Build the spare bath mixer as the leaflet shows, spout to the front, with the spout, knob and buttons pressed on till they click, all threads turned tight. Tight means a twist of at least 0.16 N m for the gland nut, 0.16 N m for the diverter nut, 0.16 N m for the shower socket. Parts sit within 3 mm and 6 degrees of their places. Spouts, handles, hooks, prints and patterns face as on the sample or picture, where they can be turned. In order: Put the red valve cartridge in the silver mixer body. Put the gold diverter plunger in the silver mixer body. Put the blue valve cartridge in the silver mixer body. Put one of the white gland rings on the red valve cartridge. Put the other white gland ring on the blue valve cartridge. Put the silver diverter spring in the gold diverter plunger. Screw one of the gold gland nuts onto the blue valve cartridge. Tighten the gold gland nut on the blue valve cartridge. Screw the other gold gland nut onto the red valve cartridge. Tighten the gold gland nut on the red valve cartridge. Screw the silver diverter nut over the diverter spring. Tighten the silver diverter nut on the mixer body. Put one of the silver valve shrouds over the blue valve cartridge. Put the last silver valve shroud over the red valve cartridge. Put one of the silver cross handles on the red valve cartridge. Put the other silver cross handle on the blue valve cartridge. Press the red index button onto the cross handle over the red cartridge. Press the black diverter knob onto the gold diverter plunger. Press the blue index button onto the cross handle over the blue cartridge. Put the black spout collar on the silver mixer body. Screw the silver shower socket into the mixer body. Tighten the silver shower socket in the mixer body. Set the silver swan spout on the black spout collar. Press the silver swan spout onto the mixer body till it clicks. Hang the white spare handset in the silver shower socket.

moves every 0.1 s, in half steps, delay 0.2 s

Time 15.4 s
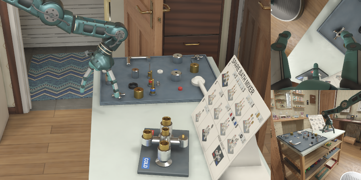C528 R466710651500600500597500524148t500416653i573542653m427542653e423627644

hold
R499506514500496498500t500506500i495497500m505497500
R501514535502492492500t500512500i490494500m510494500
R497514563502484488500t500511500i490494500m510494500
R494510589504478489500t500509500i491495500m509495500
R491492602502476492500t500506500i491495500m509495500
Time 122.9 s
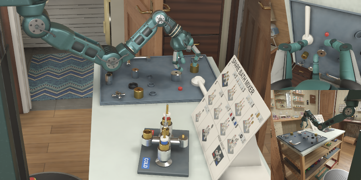C528 R555705694523597508405521525053t500465652i531518652m470517652e473691678

R535520599498482494500
R537524599500482494500
R535524595500480494500
R529526580498480492500
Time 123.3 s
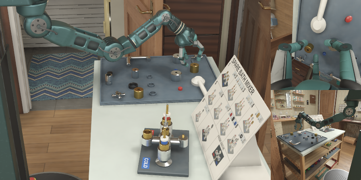C528 R563710718525596510404524510053t500465652i531518652m470517652e475681690

R525526562498480494500
R515528536500486496500
R508528512500492496500
R502522500
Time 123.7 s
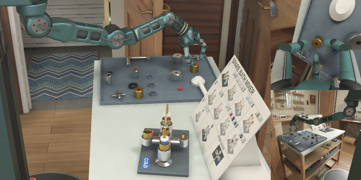C528 R568715732527596512404527497053t500465652i531518652m470517652e476673695

R502510498
hold
hold
hold
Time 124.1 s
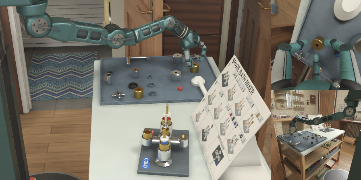C528 R569719733528595512404529495053t500465652i531518652m470517652e477672695

hold
R502520500
R502538500
R502536500
R502524500
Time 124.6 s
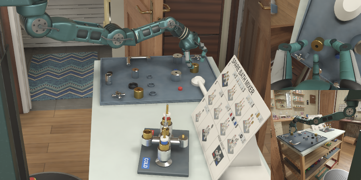C528 R569723733528595512404529495053t500465652i531518652m470517652e477672695

R500514500
R500508500
hold
R500500500
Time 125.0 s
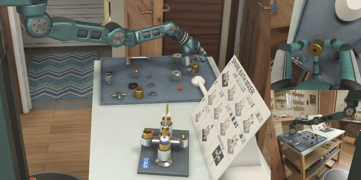C528 R569727733528595512404529495053t500465652i531518652m470517652e477671695

hold
hold
Rt500503500i498499500m502499500
Rt500505500i496498500m503498500
hold
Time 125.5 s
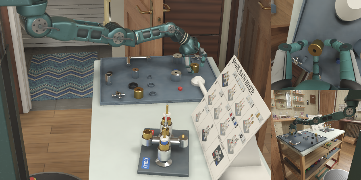C528 R569727733528595512404529495053t500465652i531518652m470517652e477671695

Rt500505500i496498500m503498500
Rt500505500i496498500m503498500
Rt500505500m503498500
Rt500500501i496498500m503498500
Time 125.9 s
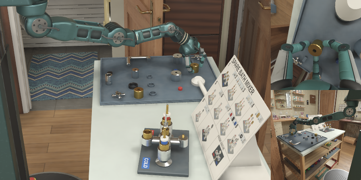C528 R569727733528595512404529495042t500472652i526515652m474515652e477671695

Rt500499500i501500500m503498500
Rt500504498i496498499m503498499
Rt500509497i492495497m508496497
R500498500i491495497
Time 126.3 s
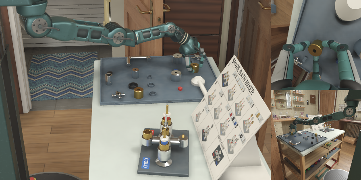C528 R569727733528595512404529495040t500472653i525515652m476514652e477671695

R500492500m508496497
R500484500
R500478500
R498478500
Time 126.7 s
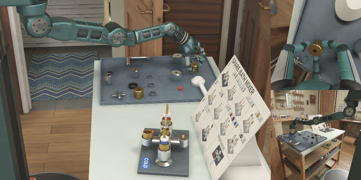C528 R569726733528595512404529495037t500474652i524514652m476514652e477671695

R498484500500498500500i491495497m509495497
Rt500508497i489494496m510495496
Rt500509496i488494495m511494495
Ri488494495m512494495
